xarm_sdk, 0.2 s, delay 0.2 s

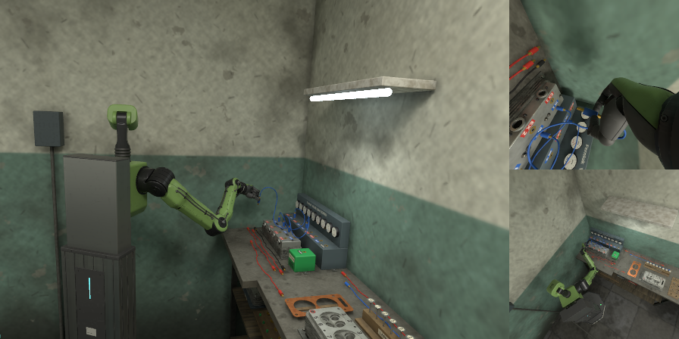R 633 -492 1032, 27 -84 -47, 96 28 3, 1, tips 17 35 106, 18 56 108, 7 45 63, -10 43 56. Base. Camera -1186 -888 1513, 96 23 -16, 24 -97 5
arm.set_servo_cartesian([632.9, -491.7, 1031.9, 176.3, 61.8, 103.3])
arm.set_gripper_position(6)
arm.move_thumb(16.7, 34.9, 106.1)
arm.move_index(18.5, 56.4, 108.4)
arm.move_middle(6.5, 44.8, 62.9)
arm.move_ring(-10.0, 43.3, 55.9)
base.move(0.0, 0.0, 0.0)

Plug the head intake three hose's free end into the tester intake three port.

arm.set_servo_cartesian([632.1, -492.1, 1031.7, 176.4, 62.0, 103.5])
arm.set_gripper_position(0)
arm.move_thumb(20.1, 58.9, 90.0)
arm.move_index(24.5, 32.4, 88.4)
arm.move_middle(6.5, 44.8, 62.8)
arm.move_ring(-9.9, 42.8, 55.9)
base.move(52.6, -2.3, -5.3)
